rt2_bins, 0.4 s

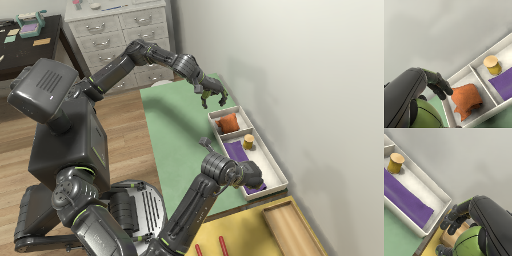R 533 -309 954, 0 0 -100, 99 17 0, 22, tips 15 28 124, 24 66 125, 6 65 125, -10 40 66, -21 39 60. L 564 35 975, 0 0 -100, -100 1 0, 50, tips 15 -14 124, 24 -79 125, 6 -80 125, -10 -40 66, -22 -39 59. Base. Camera 315 -593 1619, 15 63 -76, 96 -29 -5

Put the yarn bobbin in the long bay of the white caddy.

1 128 128 128 128 128 128 195 128 128 128 128 128 128 128 128 128 128 128 128 128 128 128 128 128 128 128 128 128 122 128 128 128 128 128 128 128 128 128 128 128 128 128 128 128 128 128 128
